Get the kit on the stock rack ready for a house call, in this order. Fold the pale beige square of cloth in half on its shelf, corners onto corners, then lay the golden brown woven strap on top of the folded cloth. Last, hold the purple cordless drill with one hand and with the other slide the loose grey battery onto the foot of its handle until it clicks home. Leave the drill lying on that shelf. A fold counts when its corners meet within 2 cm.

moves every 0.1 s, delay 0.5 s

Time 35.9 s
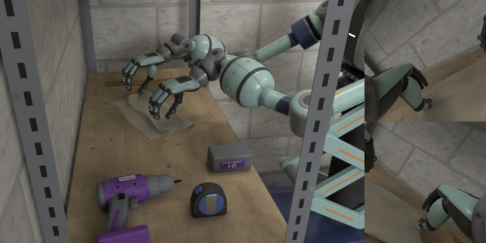C528 R461621539461589477420454460033t515523625i521571626m504571625r487572622e567618599 L484621494461591486579541545039t515480624i521426625m504426625r487426622e577596447

hold
hold
R499499499 L499499499t500500501
R497499497 L497499497
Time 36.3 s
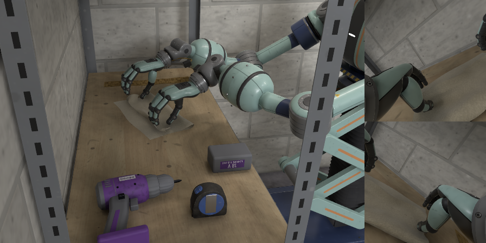C528 R461624539461589477420454460041t515519624i521575626m504575626r487576622e567618599 L484624494462591486580540545041t515481624i521425625m504425625r487425622e577596447

R495499495 L494499496
R493499495 L493500495t501501500
R492499494 L492500495
R492499493 L492500494
R492498494 L491499494t500501500
R492498494500501500500 L491498493500500501500
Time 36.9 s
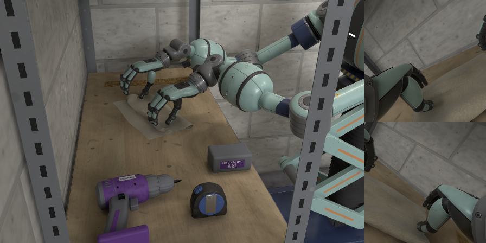C528 R460624538461589477420454460041t515519624i521575626m504575626r487576622e566617597 L483624493462591486580540545041t515481625i521425625m504425625r487425622e577596448

R491496493500502501500 L492497493
R491495492499502502500 L492495492499500502500
R491493491499502502500 L492492492
R491492492499503502500 L492491492499500501500
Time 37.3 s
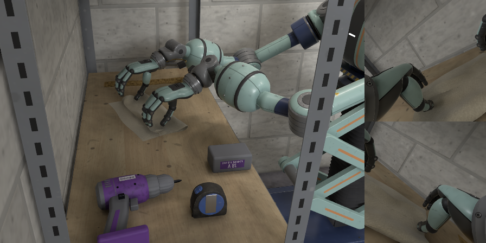C528 R455624536461589477420454460041t515519624i521575626m504575626r487576622e564614594 L479624491462591486580540545041t516481624i521425625m504425625r487425622e576595449

R492491492499504503500 L492490492499500501500
R492490491499503503500 L492490491499500502500
R493488493499503502500 L493489493
R494486494499502502500 L494488494
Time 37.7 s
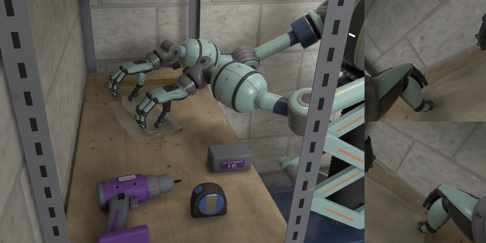C528 R450623533459588477420453463041t515519624i521575626m504575626r487576622e561610588 L474623488460591486579542545042t515482624i521425625m504425625r487425622e576594449

R497487496 L496487496
R499488497 L497488498
R501493499 L499493499
R502496500
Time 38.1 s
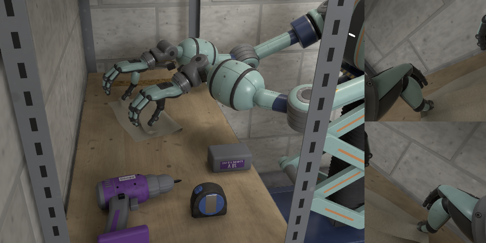C528 R445619529455586478420450467041t515519624i521575626m504575626r487576622e559606583 L470619484459590485579544544042t515482624i521425625m504425625r487425622e575592449

hold
hold
R505499501501501498500t500499500 L505499504502501501500t500498500i500501500m500501500r500501500e499499503
R508500502502501495500 L508500508503502501500t500496500r500504500
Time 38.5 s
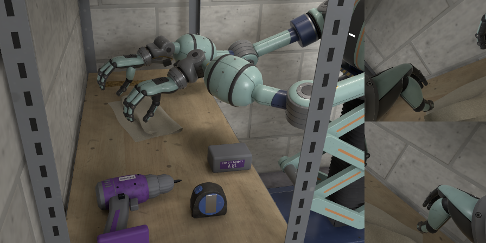C528 R443615528454586478420449469041t515519624i521575626m504575625r487576622e558603581 L468614482459590485578544544042t515482624i521425625m504425625r487425622e574589449

R510500501502502493500t500498500i500501500m500501500r500501500 L510501511505504502500t500492499i500504500m500502500
R511501502503502492500t500499500 L512502514506504502500t499498500i500502500m500503500
R512502502503502491500t500498500i500502500m500502500r500502500 L513503516507505502500t499496500i500504500m500505500r500504500
R512502504503502490500t500499500i500501500m500501500r500501500 L513502517507505502500t500497500i500504500m500505500r500505500
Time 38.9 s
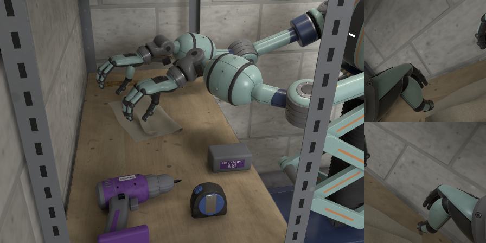C528 R443615528455586479419450469042t515519624i521575626m504575626r487576622e558603581 L468614483458590486579543544042t515482625i521425625m504425625r487425622e574589449

R513501503503502490500t500498500i500502500m500502500r500502500 L513503516507505502500t500496500i500504500m500505500r500506500
R513501503504502490500i500501500m500501500r500501500 L513502517508505502500t500496500i500504500m500505500r500506500
R513502503504502490500t500497500i500502500m500502500r500502500 L514502517508505502500t500496500i500504500m500505500r500505500
R512502503504503490500t500499500i500501500m500501500r500501500 L514503517507505502500t500496500i500505500m500505500r500505500
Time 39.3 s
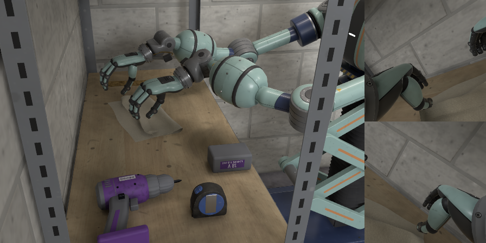C528 R447616529464592483413461469044t515517624i521576626m504577626r487577622e557601581 L472615489455589496580542543033t515477624i521428625m504429625r487429622e576592445

R511503502503502491500t501498500i500503500m500502500r500503500 L512504516506505502500t500496500i500504500m500505500r500505500
R511504502502502492500m500502500r500502500 L511505515506505501500t500496500i500504500m500505500r500505500
R509507502502501494500 L509508512505504501500t500496500i500504500m500505500e503507500
R506509502502501496500t500499500 L507510508504503501500t500496500i500504500
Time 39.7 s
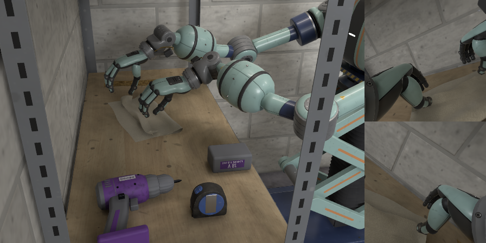C528 R452617530478597489407476471048t514515624i521578626m504578626r487579622e556598580 L478616497453588510582540541022t515472624i521434625m504435625r487437622e579597443

R504511501 L504512504t499500500i500501500m500501500
R503511501 L502514501t500495498i500502499m500502499
R503510501 L502513501t500499500i500501500m500501500
R503507501 L502509500t500499500r500501500
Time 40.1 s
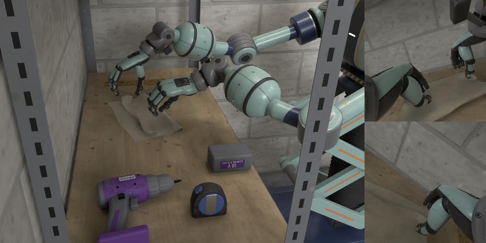C528 R456620531489599493405488473052t515514624i521581626m504581626r487581622e556596578 L482619504452585520584538539012t515467624i521439625m504441625r487442622e581601441

R503503501 Lt500497500i500502500m500501500r500504500
L501502500t501492498i500505499m500503499
L501502500r500505499
R502499500 Lt500494498i500504499
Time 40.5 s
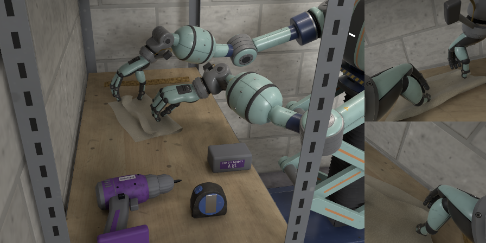C528 R456625531491599494404490473053t515513625i521581626m504581626r487581622e556598578 L483625505452585522584537539005t515463623i521442625m504444625r487443622e583604441

R502499501 Lt499506502i500498501m500497501r501498500
R500499504 Lr501497500
R499499509t500501500m500499500r500499500 Lr501497499
R498499511i500499500
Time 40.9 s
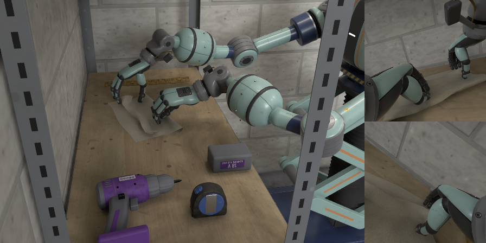C528 R456626531491599494404490473053t515513625i521581626m504581626r487581622e556598578 L483625505452585522584538538000t516458623i521445624m504446624r487444622e583605441

R497499509t500502500i500498500m500498500r500498500
R498499505i500499500m500499500r500496500 Lt500503501r500501500
R500499502500500501500t500506499i500497499m500498499r500494500 Lt500504501
R501499500t500501500i500498500m500498500r500499500
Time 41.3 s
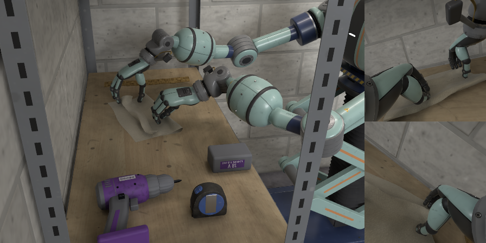C528 R456626533491599494404490473052t515513625i521581626m504581626r487581622e556598579 L483626505452585522584538538003t515461624i521444625m504443625r488442622e583605441

R500499500499500501500t500503500i500495500m500495500r500498500 Lt499505501
R500499499499499502500t500504500i500496500r500497500
R501499499i500495500m500495500r500495500 Lt499505501
R501500500500500501500t500504500i500495500m500495500r500495500 Lr499500500
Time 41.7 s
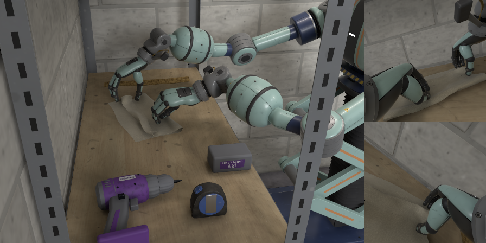C528 R454626536491599494404489473048t515516624i521579625m504579625r487577622e556597579 L483626505452585523584538539003t515461624i521443625m504443625r488442621e583605441

R501499499t500503500i500495500m500495500r500495500 Lt499506501
R501499499499500501500t499503500i500495500m500495500r500495500
R500499499499500502500t499504500i500495500m500495500r500495500 Lt499506502
R500499500t500504500i500495500m500495500r500496500 Lr501500500
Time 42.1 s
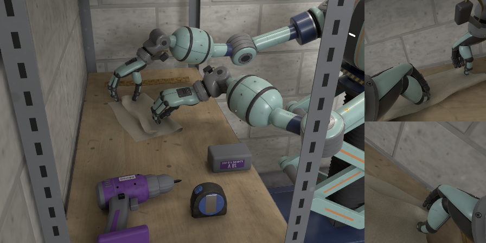C528 R452626535489599493405487473038t515520624i521574625m504574625r487573622e556597579 L483626505452585523584538539003t515462624i521443625m504443625r488442621e583605441

R501499500500500501500t500504500i500495500m500495500r500496500
R501499500t500504500i500496500m500496500r500496500
R501500500500500501500t500504500i500495500m500495500r500496500 Lt498506501
R501499500499500502500t500504500i500496500m500496500r500496500
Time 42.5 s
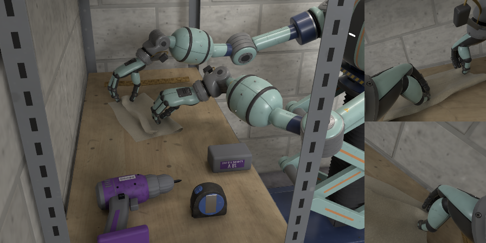C528 R451626534487599492405486473029t515524624i521568625m504567625r487567622e556596578 L483626505452585523584538539004t515463624i521443625m504443625r487442621e583605441

R501499500t500504500
Rt500504500 Lt498507501
Rt500502500i500498500m500499500r500498500
Rt500505498i500495499m500497499r500495500
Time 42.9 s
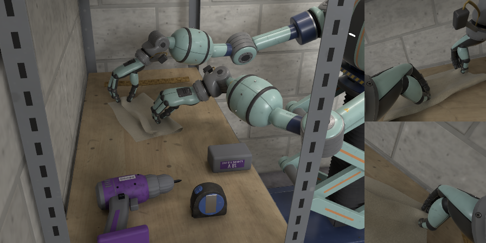C528 R450626534486599492405485473018t515528624i521562625m504562625r487562622e555595578 L483626505452585523584538539004t515462624i521443625m504443625r488442621e583605441

Rt501509497i500493498m500495499r500493500
Rt501509497i500494498r500494500
hold
R503499501t500503499 Lt498506502
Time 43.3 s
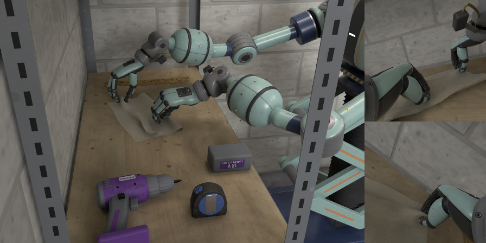C528 R450626534485598492405483473011t515533624i521559626m504559625r487559622e555596578 L483626505452585523584538539005t515463624i521443625m504443625r488442621e583605441

R502499501t500501500i500498499r500499500
Rt500500501i500499500m500499500
Rt500498501
Ri500500501r500499500 Lt498507501
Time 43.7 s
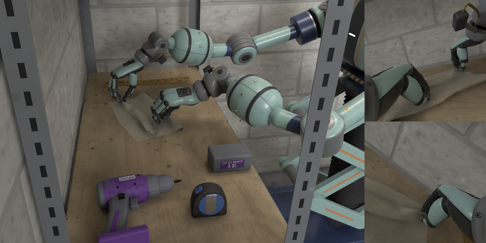C528 R450626534485598492405483473001t516539622i521554624m504555625r487552622e555596578 L483626505452585523584538539005t515463624i521443625m504443625r488442621e583605441

Rr500498500
hold
Rt500499501
Rt500504500i500497499m500499500
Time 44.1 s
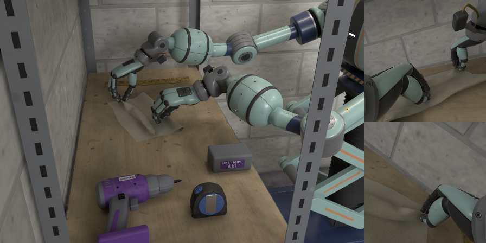C528 R449626534485598492405483473001t515538623i521554625m504555625r487551622e555595577 L483626505452585523584538539005t515463625i521443625m504443625r488442621e583605441

Rt501508498i499495498m500497499
Rt501509497i499495498r500499500
Ri499495498m500497499
hold
hold
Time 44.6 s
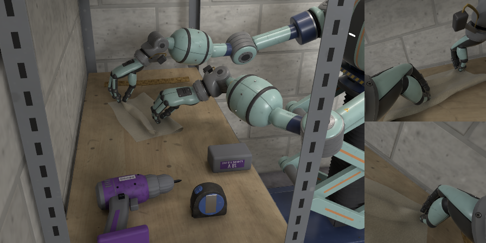C528 R449626534485598492405483473003t515536624i521554625m504554625r487549622e555595577 L483626505452585523584538539005t515463624i521443625m504443625r488442621e583605441

hold
hold
R505496502
R506492502 Lt497507502
R507488502
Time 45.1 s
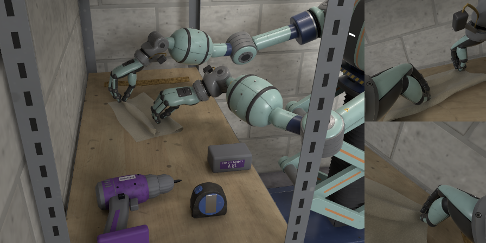C528 R449626534485598492405483473000t515539623i520553625m504553625r487549622e555595577 L483626505452585523584538539005t515463624i521443625m504443625r488442621e583605441

R509485502500500499500
R511483503
R511483503501500499500
R510486502501500498500 Lt498507501
R508489501
R506494501500500499500
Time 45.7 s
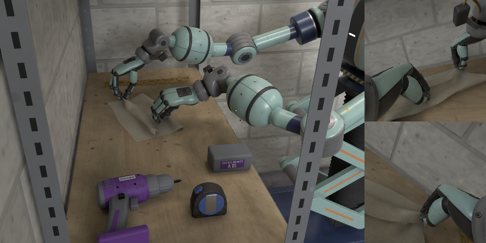C528 R451623534485599492405483473000t516539623i520553625m504552624r487549622e555596579 L483625505452585523584538539005t515463625i521443625m504443625r488442621e583605441

hold
Lt498507501
hold
hold
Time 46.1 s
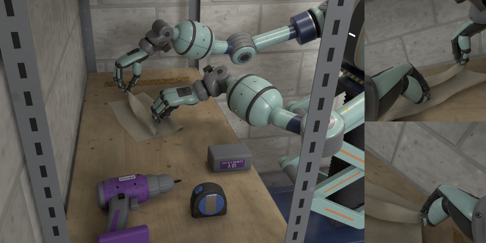C528 R455617535487599493405486473000t516539623i520553625m504552624r487549622e555596581 L483625505452585523584538539005t515463625i521443625m504443625r488442621e583605441

hold
hold
hold
L501494501499499502500t498509501i500498500m500498500r500498500
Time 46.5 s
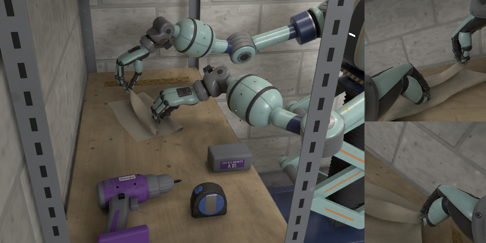C528 R455616535488599493405486473000t516539623i520553625m504552624r487549622e555596581 L483626505452585523584538539005t515463624i521443625m504443625r488442621e583605441

L501485502497498503500
R502498501498499500500 L500480504496498504500t499509500i500495500m500495500r500495500
R503497501496498500500 L500481506496498505500t501498499i500498500m500498500r500499500
R503498501495497499500 L498486509496497506500t502498499i500496500m500496500r500496500e492495514
R503498501494497499500e498494502 L496491512495496507500t502496499m500498500r500498500
R503497501492496500500 L495494514494496508500t501502500i500495500m500495500r500495500
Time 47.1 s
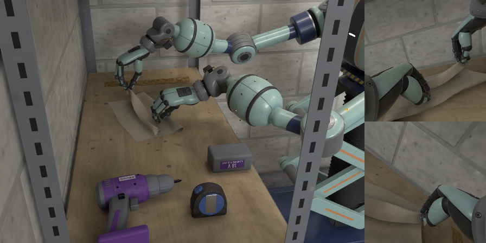C528 R455616535488599493405486473000t515539623i520553625m504551624r487549622e555596581 L483624505450584521583539539011t514469625i521443625m504442625r488441621e582604442

R503497502491496500500 L495496516494497508500t500501500i500498500m500498500r500498500
R504497501492496499500 L494495516494496507500t500504500i500496500m500496500r500496500
R504497500492496499500 L494496516494496507500t500501500i500499500m500499500r500499500
R503497501492496499500 L494497516495497507500t500504500i500495500m500496500r500496500
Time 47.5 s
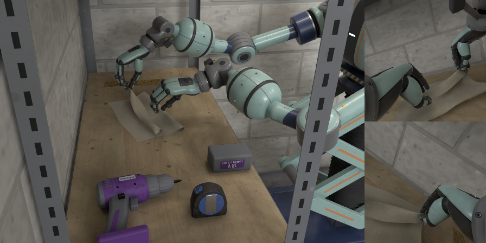C528 R455616535489599487406486471000t515539623i520553625m504551624r487549622e555596583 L481617507443581514578548540017t515470624i521439625m504438625r488438621e580602446

R503497501493496500500 L494498516495497507500t500501500i500499500m500499500r500499500
R503497500494497500500 L493499514496497506500t500504500i500496500m500496500r500496500
R503498501496498500500 L492501512497498504500t500501500i500499500m500499500r500499500e496496523
R503499501498499500500 L491503511498499502500t500505500i500496500m500496500r500496500
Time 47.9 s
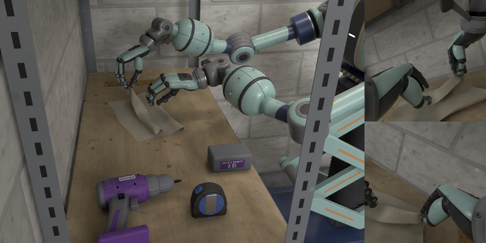C528 R456615535491596475407483467000t515539623i520553625m504551624r487549622e556598586 L478615514434575504570560539023t515472624i521434625m504434625r488434621e577603455

R503499500499499500500 L491503510499500502500t500502500i500499500m500499500r500499500
L491505508499500501500t500505500i500496500m500496500r500496500
L491505505499499501500t500501500i500499500m500499500r500499500e497493518
R502498501 L491505502t500504500i500496500m500496500r500496500e496490516
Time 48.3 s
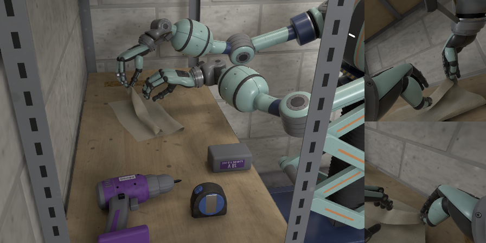C528 R456614535493593465409480464000t515539623i520553625m504551624r487549622e556599587 L474615520427569496563568538029t515475624i521431625m504431625r488431621e575602465

L491504499t500506500i500493500m500493500r500493500e498493513
L495502498t500510500i500490500m500490500r500490500e499497510
L500500499t500509500i500491500m500491500r500491500
hold
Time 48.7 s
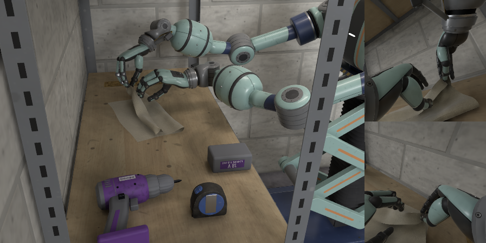C528 R456614534493593464409479463000t515539623i520553625m504551624r487549622e556599587 L470617524426567494561570537036t515479624i521428625m504428625r488427621e574600471

hold
hold
hold
hold
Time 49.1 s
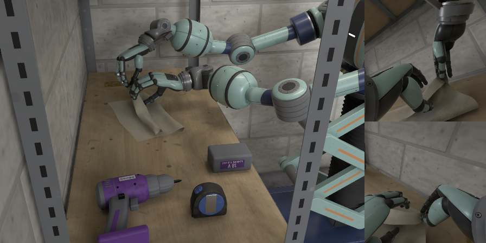C528 R456614535493593464409479464000t515539623i520553625m504551624r487549622e556599587 L466619524426567494560571537052t515486624i521419625m504420625r488419622e573598473

L496500501
L491500503e498492520
L490499502e497489520
L490498498e498491518
L491498495e499494516
L492497492
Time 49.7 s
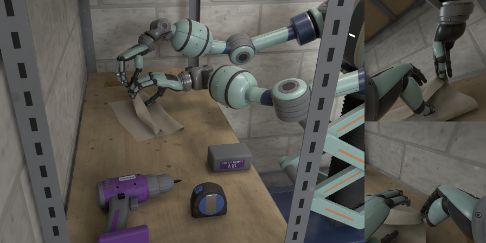C528 R456614535493593464409479464000t515539623i520553625m504551624r487549622e556599587 L466619524426567494560571537059t515490624i521416625m504416625r488415621e573598474

R502500500 L495496491499499500500
R502501500501501500500 L496494489498498499500
R501502499502501501500 L498494489498498499500
R501503498502501502500 L499494486498498499500
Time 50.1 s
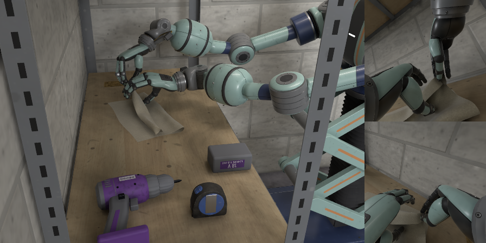C528 R456614535493593464409479464000t515539623i520553625m504551624r487549622e556599587 L460620524426567494560571537059t515490624i521416625m504416625r488415621e572594479

R500504498502502502500 L500496484497498498500
R500505498503502502500 L500497483497497498500
R499506498503502502500 L501498481496497498500
R499506498503503503500 L502498480496497498500
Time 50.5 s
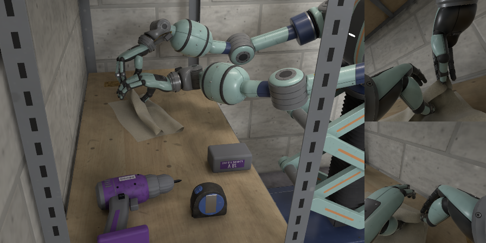C528 R456614535493593465409480464000t515539623i520553625m504551624r487549622e556599586 L457618520426567491560571537059t515490624i521416625m504416625r488415621e571592479

R500506497503503503500 L504498480497497497500
R500505497503502502500 L505498480497496497500
R499504498503502502500 L506499480498496498500
R500504499502502502500 L506500479498495498500
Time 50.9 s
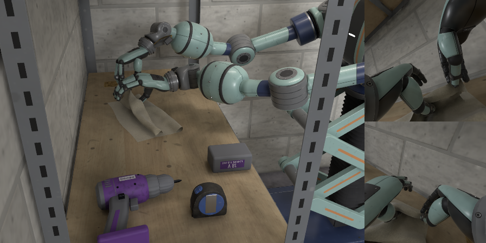C528 R455617534489594469409478465000t515539623i520553625m504551624r487549622e556600585 L456617513429569486561571536059t515490624i521416625m504416625r488415621e571591476

R501503500502501502500 L507500479498495497500
R501501500 L508499480498495497500e499497498
L508500480499495497500
L508499479500494496500
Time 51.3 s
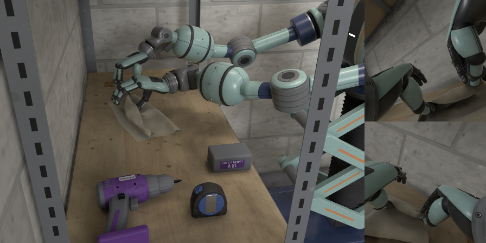C528 R453620533485595473408477468000t515539623i520553625m504551624r487549622e557601584 L457617504432570479562570536059t515490624i521416625m504416625r488415621e571591471

L508500479500494495500
L508500479500493495500
L509500480501493495500
L509500481501494495500
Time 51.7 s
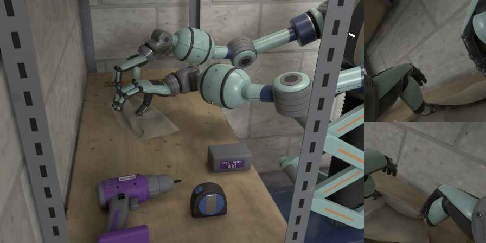C528 R452621532483596476408476468000t515539623i520553625m504551624r487549622e557601583 L459618495437572472562569539059t515490624i521416625m504416625r488415621e571591465

L508500479501495495500
L506500479502496495500
L505501480502497494500
L504501482502498495500
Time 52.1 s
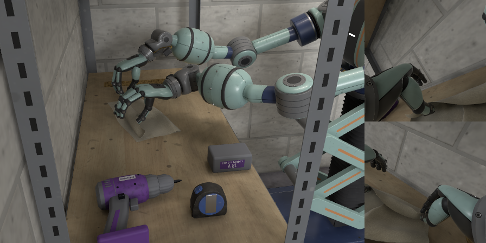C528 R452621532483596476408476468000t515539623i520553625m504551624r487549622e557601583 L462618486445577467562564545059t515490624i521416625m504416625r488415621e572590462

L503500489502499497500
hold
hold
hold
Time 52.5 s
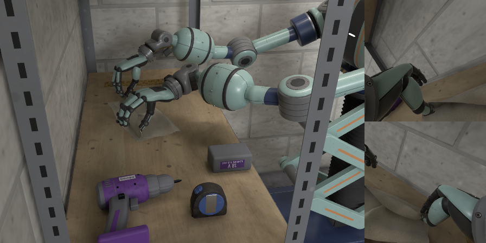C528 R452621532483596476408476468000t515539623i520553625m504551624r487549622e557601583 L464619477454581465564558551059t515490624i521416625m504416625r488415621e572590457

hold
hold
hold
L503499502501502499500t500498500r500503500
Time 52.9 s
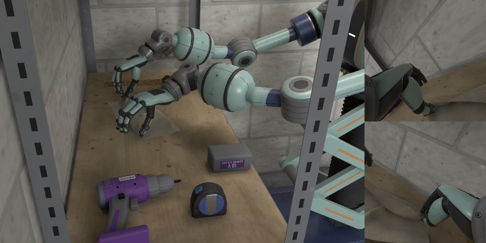C528 R452621532483596476408476468000t515539623i520553625m504551624r487549622e557601583 L465620473458584466565554553059t515490624i521416625m504416625r488415621e573590456

L503500504502503497500t501493500i500503500m500502500r500506500
L503501504503503496500t500497500i500501500r500501500
L503501505503503497500t500496500i500504500m500505500r500502500e498497506
L503501504503503497500t500497500i500505500m500505500r500504500
L502500503503503497500t500496500m500505500
L503501502503503496500t500496500i500505500m500505500r500505500
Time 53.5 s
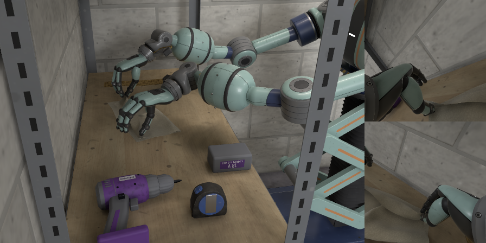C528 R452621532483596476408476468000t515539623i520553625m504551624r487549622e557601583 L465620474459585468567552552057t515488624i521416625m504416625r488418622e573590455

L503501502503503496500t500496500i500505500m500505500r500505500
L503501501503503497500i500505500m500505500r500505500
L503501501503503497500t500496500i500505500m500505500r500505500
L503501501504503496500t500496500i500505500m500505500r500505500
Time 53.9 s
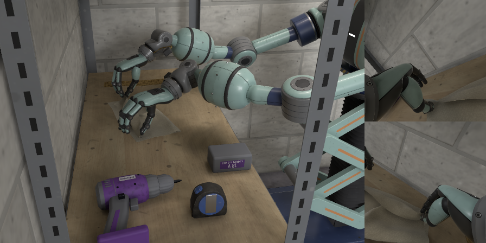C528 R452621532483596476408476468000t515539623i520553625m504551624r487549622e557601583 L465621476462589474572546551047t515483624i521422625m504422625r488422622e573588454

L503500502504504496500t500496500i500505500m500505500r500505500
L504500501503504497500t500496500i500505500m500505500r500505500
L504500501503503497500t500496500i500505500m500505500r500505500
L503501501503503497500t500496500i500505500m500505500r500504500
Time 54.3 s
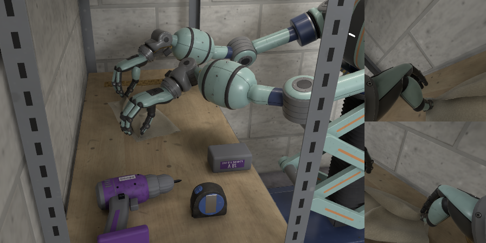C528 R452621532483596476408476468000t515539623i520553625m504551624r487549622e557601583 L466622476465592479577540550037t515479624i521428625m504428625r488428622e573588452

L503500502503503497500t500496500i500506500m500505500r500504500
L504500501t500495500i500505500m500505500r500504500
L504500502501501499500t500495500i500505500m500505500r500505500
L504500502t499495500i500504500m500504500r500505500
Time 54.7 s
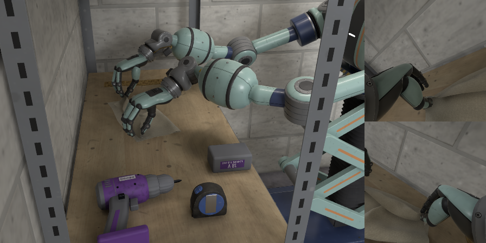C528 R452621532483596476408476468000t515539623i520553625m504551624r487549622e557601583 L467623477470594486581533547026t515475624i521434626m504434625r488434622e574588450

L504499501t499495500
L503499500t500497500
Lt501496499i500504499m500502499r500504500
Lt500499500i500502500m500502500r500501500
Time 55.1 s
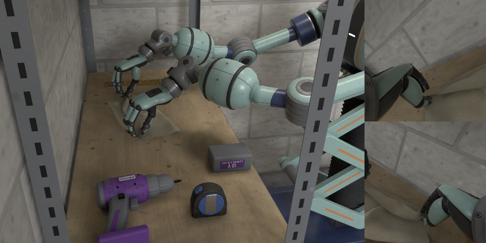C528 R452621532483596476408476468000t515539623i520553625m504551624r487549622e557601583 L468624478472596489584529546014t516469624i521440626m504440626r488440622e574588449

Lt500496500i500505500m500505500r500504500
Lt500496500i500504500m500505500r500505500
Lt500495500i500506500m500505500
Lt500495500i500506499m500505500r500505500
